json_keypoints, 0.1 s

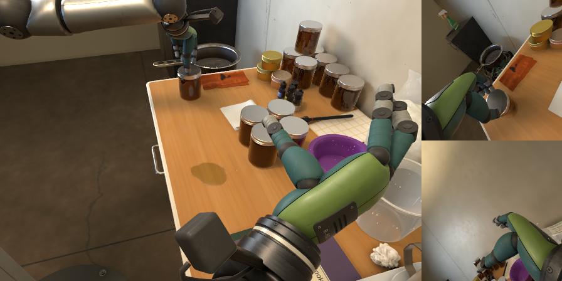R 539 -277 1000, 55 83 9, 75 -54 38, 96, tips 15 -12 123, 21 106 124, 4 106 125, -13 107 122, -28 104 102. L 628 257 788, 2 -1 -100, -59 -81 -1, 43, tips 15 -18 124, 21 -75 125, 4 -76 125, -12 -77 122, -28 -78 109. Camera 314 -427 1181, 36 64 -68, 87 -49 1
{"right": {"points": [472.3, -376.4, 989.4, 495.3, -245.6, 978.0, 582.1, -308.5, 1022.6], "thumb": [14.9, -12.0, 123.1], "index": [21.1, 105.6, 124.2], "middle": [3.9, 106.3, 125.3], "ring": [-12.6, 106.7, 121.6], "little": [-28.2, 104.3, 102.2]}, "left": {"points": [626.2, 257.3, 908.0, 610.0, 231.2, 787.9, 646.6, 282.0, 788.2], "thumb": [14.6, -18.0, 124.3], "index": [20.9, -75.4, 125.5], "middle": [4.1, -75.9, 125.3], "ring": [-12.5, -76.7, 121.6], "little": [-27.9, -78.4, 108.9]}}

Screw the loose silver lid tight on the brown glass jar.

{"right": {"points": [472.3, -376.6, 989.4, 495.3, -245.8, 978.0, 582.0, -308.6, 1022.6]}, "left": {"points": [625.9, 256.1, 905.1, 612.8, 227.8, 785.0, 641.2, 283.9, 785.1], "thumb": [14.7, -17.5, 124.3], "index": [20.9, -75.4, 125.8], "middle": [4.1, -76.1, 125.6], "ring": [-12.5, -77.1, 121.6], "little": [-27.9, -78.3, 108.9]}}
